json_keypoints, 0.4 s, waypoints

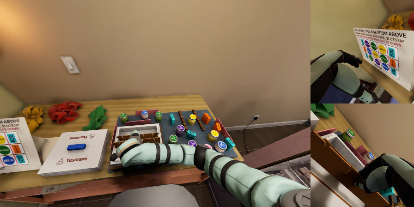R 368 60 123, 14 -6 -99, 99 -3 14, 0, tips 13 35 104, 18 43 105, 5 45 105. L 302 575 324, 0 0 -100, -26 -97 0, 81, tips 13 10 103, 18 -89 104, 3 -90 105. Base. Camera 99 -6 646, 72 -8 -69, -10 -99 1
{"right": {"points": [351.8, 66.6, 241.8, 358.5, 59.9, 121.8, 378.3, 59.3, 124.6], "thumb": [12.9, 35.1, 103.8], "index": [18.1, 43.5, 105.1], "middle": [4.9, 44.6, 104.9]}, "left": {"points": [301.9, 574.9, 444.5, 289.3, 526.0, 324.6, 315.5, 623.1, 324.4], "thumb": [12.7, 10.3, 103.3], "index": [17.8, -89.1, 104.2], "middle": [3.4, -89.6, 105.2]}, "base": [0.0, 0.0, 0.000]}

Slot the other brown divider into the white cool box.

{"right": {"points": [351.6, 67.7, 235.3, 358.1, 61.4, 115.2, 377.9, 60.9, 118.0], "thumb": [18.7, 70.1, 80.8], "index": [14.9, 18.7, 89.9], "middle": [4.0, 30.6, 96.9]}, "left": {"points": [302.1, 574.8, 444.4, 289.5, 525.9, 324.5, 315.7, 623.0, 324.3]}, "base": [-0.1, 0.1, 0.000]}
